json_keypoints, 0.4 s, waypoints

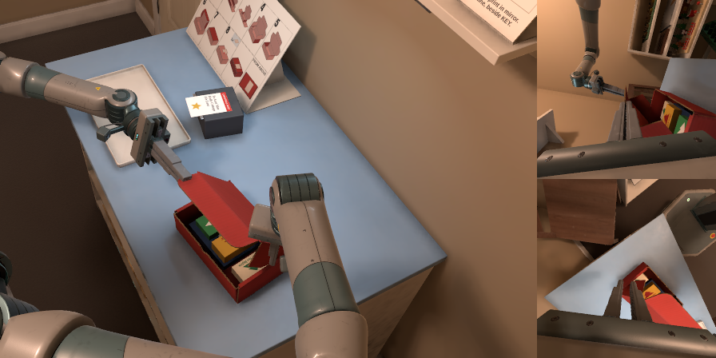R 546 -307 976, 11 11 -99, -58 82 3, 16. L 526 -23 966, -5 -100 0, -32 2 -95, 2. Base. Camera 106 -644 1900, 47 42 -78, 74 -67 8
{"right": {"points": [532.7, -320.4, 1094.4, 556.5, -321.9, 975.5, 535.8, -292.5, 976.4]}, "left": {"points": [532.1, 96.4, 966.1, 522.4, -23.2, 955.3, 529.4, -23.7, 976.2]}, "base": [0.0, 0.0, 0.000]}

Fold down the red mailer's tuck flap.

{"right": {"points": [581.4, -257.9, 1100.1, 582.5, -258.0, 978.7, 548.1, -248.9, 983.8]}, "left": {"points": [516.5, 96.9, 911.9, 515.3, -23.2, 903.6, 505.0, -22.6, 920.7]}, "base": [0.0, -0.1, 0.000]}
